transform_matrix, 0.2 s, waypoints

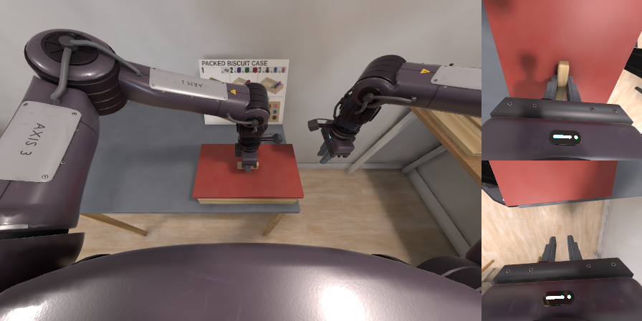R 450 -289 162, 0 0 -100, 100 0 0, 22. L 446 -28 110, 0 0 -100, -100 0 0, 18. Base. Head 0 56. Camera 127 -2 624, 55 0 -83, 0 -100 0
right matrix: -0.001 1.000 -0.001 0.450 1.000 0.001 0.001 -0.289 0.001 -0.001 -1.000 0.162; gripper: 0.022
left matrix: 0.000 -1.000 0.001 0.446 -1.000 0.000 0.000 -0.028 0.000 -0.001 -1.000 0.110; gripper: 0.018
base: 0.000 0.000 0.000
head: 0.001 0.978

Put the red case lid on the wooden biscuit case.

right matrix: -0.001 1.000 -0.001 0.450 1.000 0.001 0.000 -0.289 0.000 -0.001 -1.000 0.162
left matrix: 0.008 -1.000 0.000 0.447 -1.000 -0.008 0.001 -0.028 -0.001 0.000 -1.000 0.107; gripper: 0.000
